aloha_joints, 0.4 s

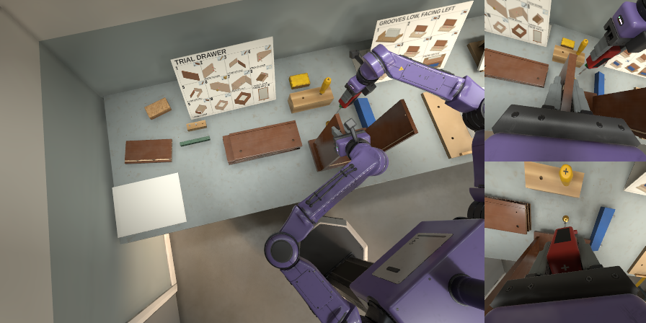R joints 103 43 79 72 64 110 -3, 609 -288 1103, 1 0 -100, -7 -100 0, 46. L joints 86 10 101 99 22 92 41, 529 -131 1154, 62 -34 -71, -39 -92 10, 19. Torso joints 841. Base. Camera 465 314 2008, 20 -14 -97, -61 -80 -1
[1.500, 0.180, 1.760, 1.733, 0.376, 1.607, 0.717, 0.20, 1.792, 0.746, 1.384, 1.261, 1.111, 1.922, -0.049, 0.49, 0.841, 0.000, 0.000, 0.000]

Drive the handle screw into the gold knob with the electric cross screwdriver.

[1.462, 0.031, 1.811, 1.391, 0.432, 1.442, 0.611, 0.00, 1.791, 0.752, 1.385, 1.275, 1.109, 1.918, -0.040, 0.39, 0.845, 0.000, 0.000, 0.000]
